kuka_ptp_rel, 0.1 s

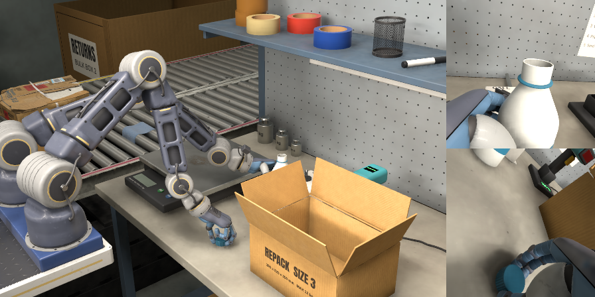R joints -10 51 -20 131 21 -29 24, 620 -243 16, 0 0 -100, 73 -69 0, 25, tips 13 20 104, 20 60 105, 4 57 105, -8 34 52. L joints -9 70 20 70 -31 -20 71, 887 -210 102, 15 -83 -54, -98 -17 0, 56, tips 14 -6 105, 17 -73 106, 3 -75 105, -11 -74 102. Torso joints 633. Camera -156 -1332 903, 54 74 -41, 80 -60 -4

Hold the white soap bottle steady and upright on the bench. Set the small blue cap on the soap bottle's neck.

R: PTP_REL {A1 -0.26, A2 -2.20, A3 -0.81, A4 -0.10, A5 -0.73, A6 1.94, A7 -1.25}
R: GRIP(10.9)
R: SET_ring({ring_x 0.0, ring_y 0.0, ring_z -1.5})
L: GRIP(41.3)
